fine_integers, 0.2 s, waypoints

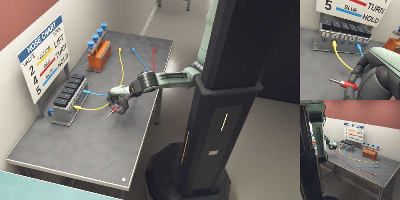R -18 471 77, -12 23 -97, 83 56 3, 0, tips 23 41 128, 25 67 131, 8 54 76, -13 52 67. Base. Camera -889 510 976, 71 -16 -69, -18 -98 5
-1756,47082,7655,-13590,-25856,-2165,49,2264,4094,12829,2472,6705,13075,826,5401,7569,-1345,5159,6678,0,0,0

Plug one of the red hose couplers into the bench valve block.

326,48599,7820,-16649,-25099,-2568,0,2564,6475,11431,2939,4511,11581,827,5404,7514,-1343,5209,6707,7,0,0
